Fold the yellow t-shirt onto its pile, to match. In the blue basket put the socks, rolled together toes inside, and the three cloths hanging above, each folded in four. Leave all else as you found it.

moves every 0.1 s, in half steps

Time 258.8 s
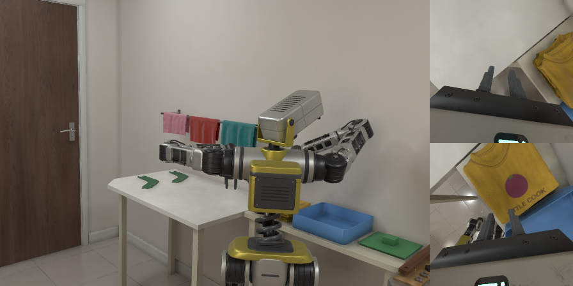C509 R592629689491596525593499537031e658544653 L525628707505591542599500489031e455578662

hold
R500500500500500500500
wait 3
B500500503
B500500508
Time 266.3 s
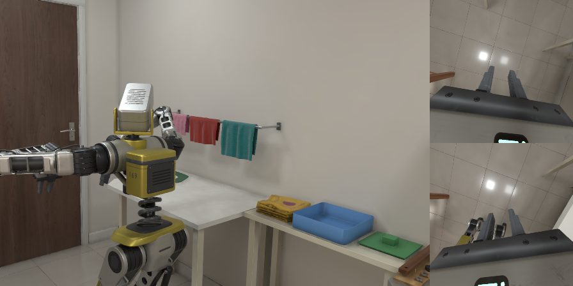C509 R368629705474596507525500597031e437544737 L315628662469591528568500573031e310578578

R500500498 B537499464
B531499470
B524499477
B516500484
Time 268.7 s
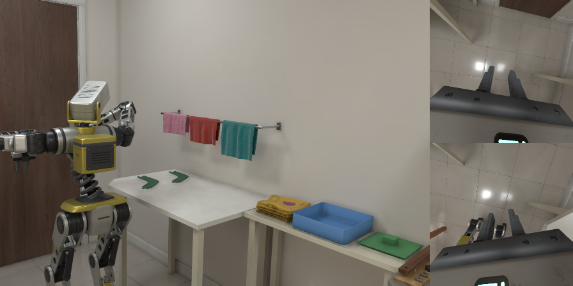C509 R298629792475596510535499594031e370544816 L240628754472591531575500566031e227578671

B561500500
B556500500
B551500500
B545500500
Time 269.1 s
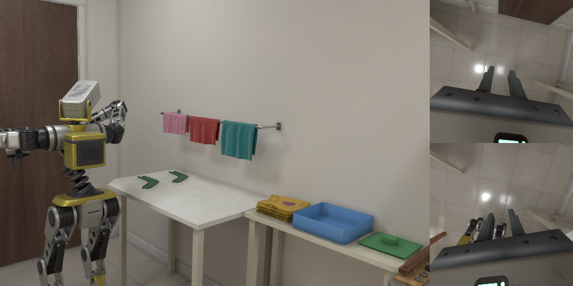C509 R281629809475596510535499594031e352544834 L223628772472591531575500566031e210578688

B538500500
B530500500
B522500500
B515500500
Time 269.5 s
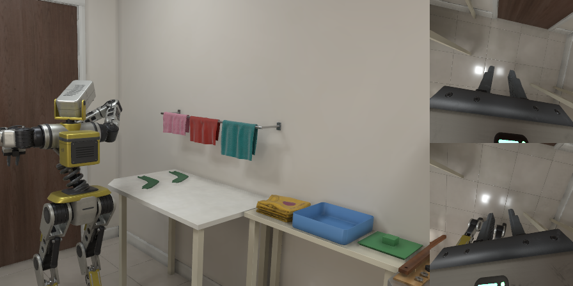C509 R272629819475596510535499594031e343544844 L214628782472591531575500566031e201578698

hold
B502500497
B500500492
B501500485
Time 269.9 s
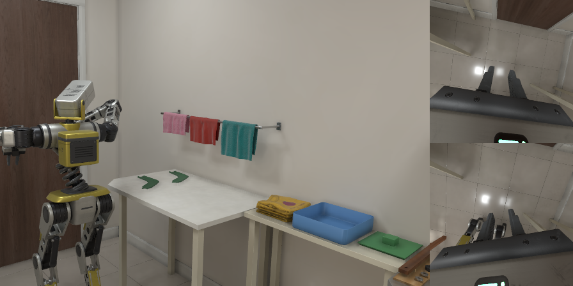C509 R271629821475596510536499593031e343544845 L213628784473591532576500565031e199578701

B502500478
B502500471
L502500502 B503500465
B503500458
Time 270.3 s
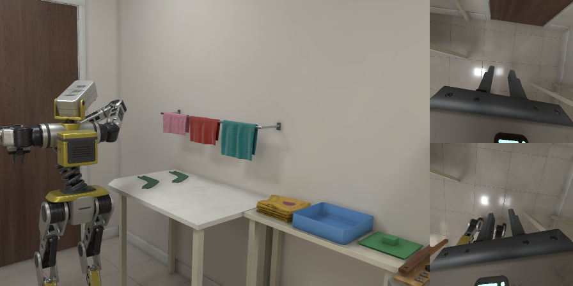C509 R278629825476596512543499590031e352544843 L218628793475591534581500559031e196578711

B504500452
R502500500 B504500446
R502500500 B504500441
B504500437
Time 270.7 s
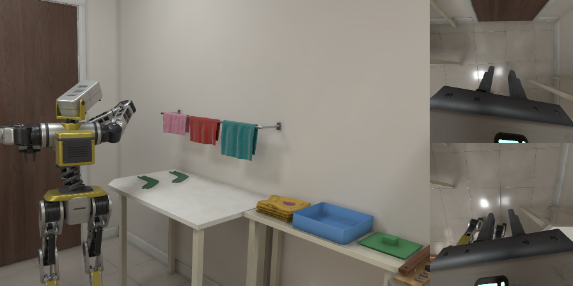C509 R293629832478596516557499582031e368544838 L228628810481591537589500546031e194578733

B505500432
B505499428
B505499424
R502500500 L502498502 B506499421
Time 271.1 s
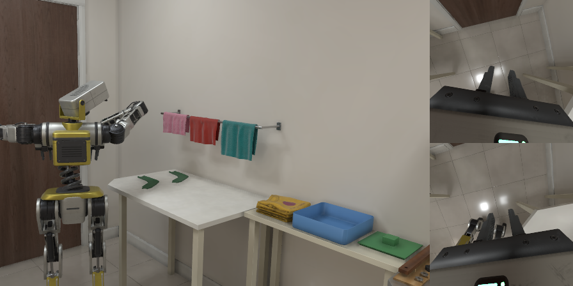C509 R314629838482596520573499568031e389544828 L246628830489591540597500526031e196578762

R502500500500502500500 B506500419
B506500417
B506500415
L500500498 B506499414
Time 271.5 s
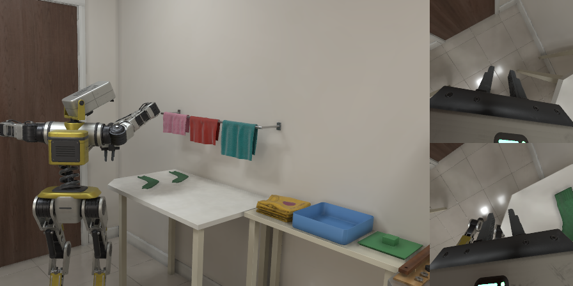C509 R339629839488596524588499548031e410545811 L271628848499591542600500501031e207578794

B506499414
B506500415
B506500416
B506500417
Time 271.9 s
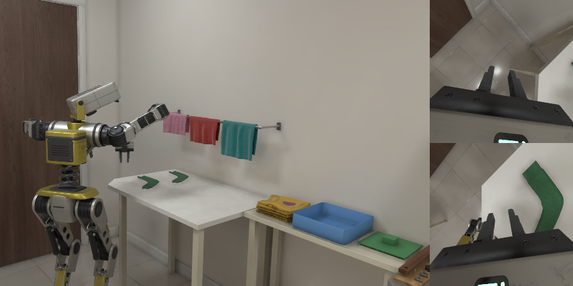C509 R365629833494596526597499524031e426545788 L301628859510591541597500476031e225578823

B505499418
B505499421
B505499425
B505500428
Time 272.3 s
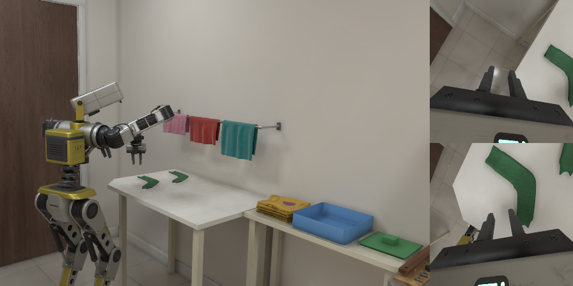C509 R384629823500596527600500503031e435545764 L328628862518591538590500456031e248578845

B505500432
B505500436
B504500442
B504500447
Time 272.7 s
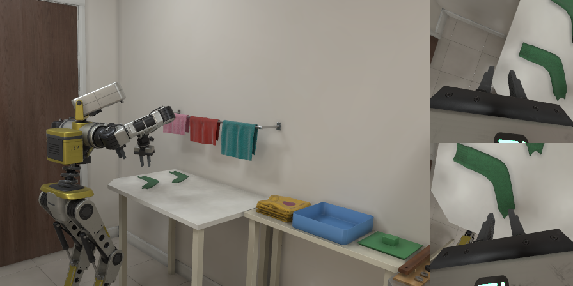C509 R402629809505596526598500481031e438545743 L355628860526591533578500438031e271578859

R498500502 B503500453
B503500458
L498500502 B502500465
B502500472
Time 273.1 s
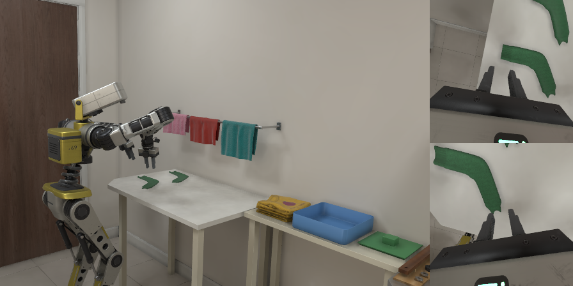C509 R410629800509596525595500469031e438545730 L370628856530591529570500428031e286578865

B502500478
B501500485
R500500502498498500500 L498500500 B500500492
B505500498
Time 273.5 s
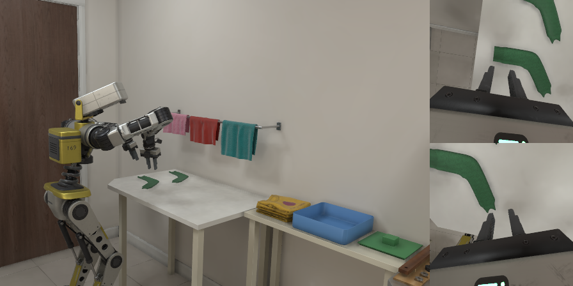C509 R413629796510596524593499465031e437545725 L376628854531591528566500425031e292578867

R498498500500500500500 B517500500
B532500500
B541500500
B539500500
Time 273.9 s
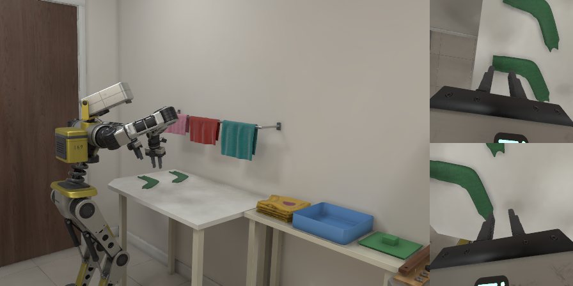C509 R421629804510596524594499465031e446544732 L384628862531591528566500425031e300578875

B527500500
hold
hold
hold
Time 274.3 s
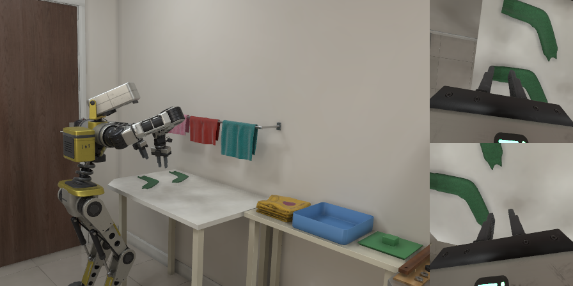C509 R426629809510597524593499465031e451544737 L389628866531591528566500425031e305578880

hold
R502502502
hold
hold
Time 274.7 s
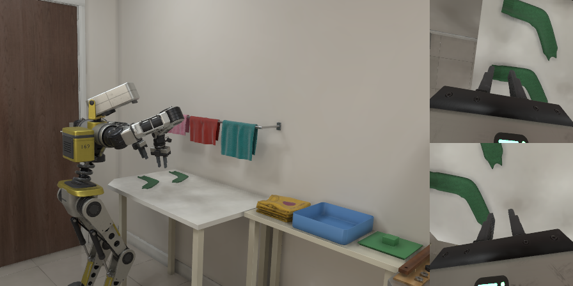C509 R426629808510596524593499465031e450545737 L388628866531591528566500425031e305578880

R507508515502498500500 L517510513502500498500
R516518533504498498500 L536520529504502494500
R524530550506496498500 L553532544507502490500
R528536560508494499500 L564538555509502489500
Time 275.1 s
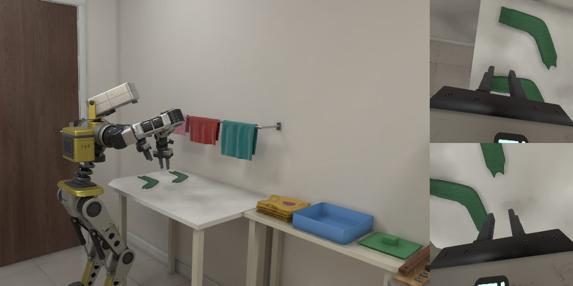C509 R430633816510596528594500467031e451548741 L397633873536588531565500424031e308580879

R529540564508494497500 L570542559509504489500
R529542564508494497500e497530544 L570544559509504489500e539522493
R527542564510494497500e495532542 L568544559511504487500e539522491
R525544562510494497500e495538540 L568544559511504487500e541524489
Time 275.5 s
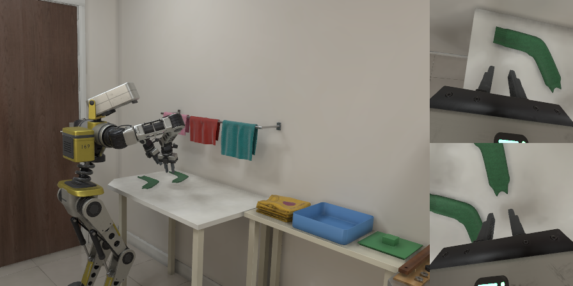C509 R436642830511593534596500471031e450555751 L411642886544583536563500423031e316585878

R523546562508494499500e495542538 L566546561509502489500
R523546562508494499500e491544541 L566546563507502490500
R524548560508496499500e489548541 L564548561507502492500
R522548556506498498500e485546543 L560544559504500494500
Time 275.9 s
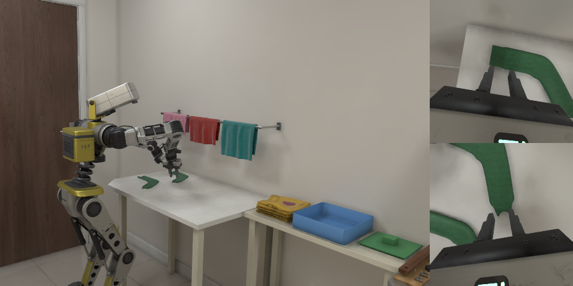C509 R440653843510592539597500475031e449565760 L425653899549578539562500422031e327591875

R517540545504498498500e486538533 L549536546502500494500
R510528531504498498500 L534526531502500496500
R505512516 L517514515
hold
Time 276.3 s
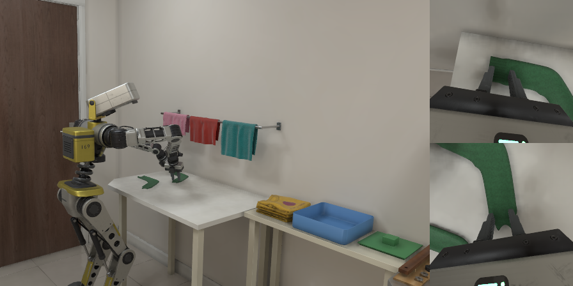C509 R442658849510591541597500476031e446571765 L431657905550577540562500422031e335595871

R500500500
hold
hold
R500502498 L500504502
R500506498 L500506502
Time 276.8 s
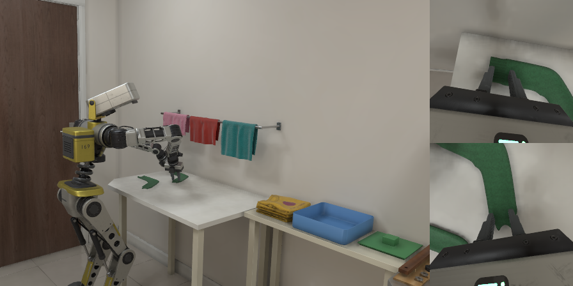C509 R442658849510591541597500476031e446571765 L431657905550577540562500422031e336595870

R500508500 L502508500
R500508500 L502510500
R500508500 L502510500
R500508498 L500508500
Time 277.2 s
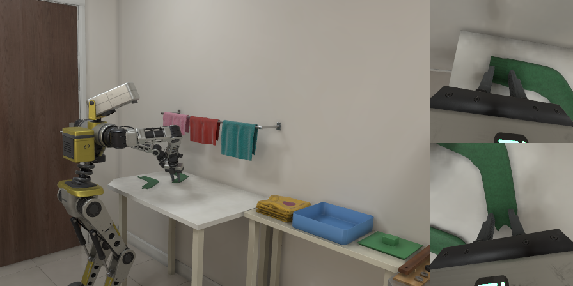C509 R442659849510591541597500475031e446572765 L431659905550577540562500422031e336596870

R500506498 L500508500
R500508498 L500510500
R500510500 L500512500
R500510500498500500494 L500512500500500500493
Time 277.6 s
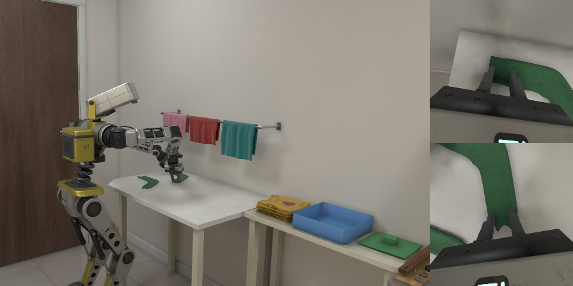C509 R442660848511590542597500475031e446573765 L431659905550576540562500422031e336596870

L502510498
R500510498498500500495 L502510496498500502495
L504512494
R500510498500500502494 L504510494498500502494
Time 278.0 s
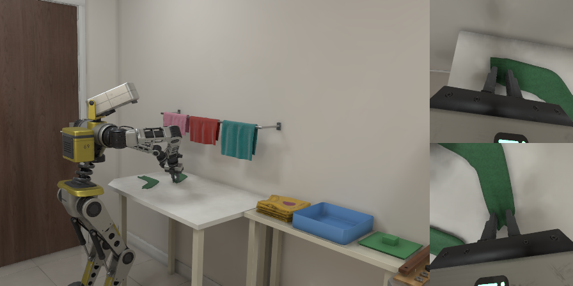C509 R442660848511590541597499475020e446572765 L432659905550576541562500422020e337596869

L504510494
R500510498498500500495 L502510494498500500496
L502510494
R500510498498500500497 L502512494500500502496
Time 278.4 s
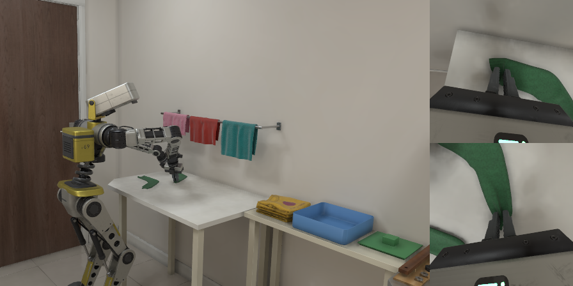C509 R442660848511590542597500475009e446572765 L433659904551576540563500422010e337597869

R500508498 L505510492
L503510492498500502500
L502512494
R500510498 L502512494
